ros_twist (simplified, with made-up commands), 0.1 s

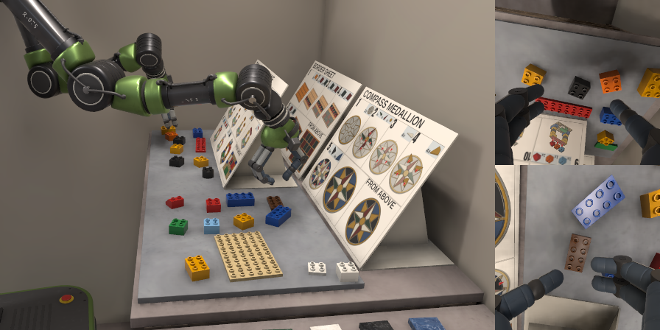R 681 -467 72, -1 1 -100, -99 -15 1, 29, tips 0 -24 130, 12 22 131, -12 22 131. L 518 49 94, 25 -7 -97, 10 99 -5, 79, tips 0 49 145, 12 -48 147, -12 -48 147. Base. Camera 282 -1445 495, 30 89 -34, 95 -30 3

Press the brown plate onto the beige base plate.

right_twist: {linear: {x: 0.003, y: 0.002, z: -0.058}, angular: {x: 0.02, y: 0.01, z: -0.76}}
right_gripper: {position: 0.029}
right_thumb: {thumb_x: 0.000, thumb_y: 0.000, thumb_z: 0.000}
right_index: {index_x: 0.000, index_y: 0.000, index_z: 0.000}
right_middle: {middle_x: 0.000, middle_y: 0.000, middle_z: 0.000}
left_twist: {linear: {x: 0.000, y: 0.000, z: 0.000}, angular: {x: 0.00, y: 0.00, z: 0.00}}
left_gripper: {position: 0.080}
left_thumb: {thumb_x: 0.000, thumb_y: 0.000, thumb_z: 0.000}
left_index: {index_x: 0.000, index_y: 0.000, index_z: 0.000}
left_middle: {middle_x: 0.000, middle_y: 0.000, middle_z: 0.000}
cmd_vel: {linear: {x: 0.000, y: 0.000}, angular: {z: 0.00}}
